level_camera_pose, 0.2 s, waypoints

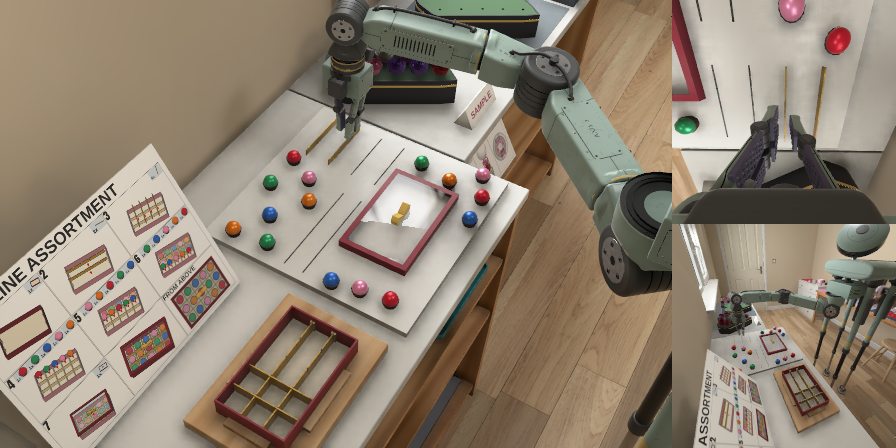R 23 1110 1254, 0 100 0, -85 0 52, 14. Base. Camera 1183, 0 75 66, 100 0 0
R506778564500600500415500552014 B500500500

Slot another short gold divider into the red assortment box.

R505782563500600500415500552014
